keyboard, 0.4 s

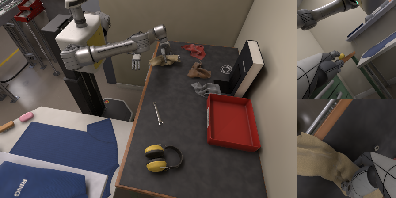R 131 863 1056, 7 52 -85, 46 74 49, 0, tips 19 50 131, 25 61 135, 7 60 134, -11 60 132. L -119 979 1073, 2 77 -64, -2 64 77, 39, tips 31 -105 101, 29 -155 105, 5 -166 110, -19 -157 105. Base. Camera 1820, -1 78 62, 100 1 0

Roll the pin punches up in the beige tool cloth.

R> d1 l1
